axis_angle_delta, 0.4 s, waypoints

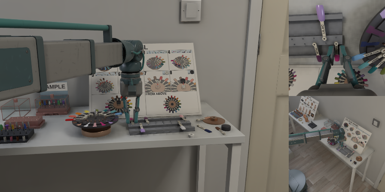R 686 -356 28, 0 0 -100, -4 100 0, 13. Base. Camera -156 -327 323, 96 -9 -25, -9 -100 -1

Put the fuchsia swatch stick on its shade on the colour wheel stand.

position: 0.0 0.0 -0.1; rotation: 0.27 -0.73 0.63 0.2; gripper: 0.6
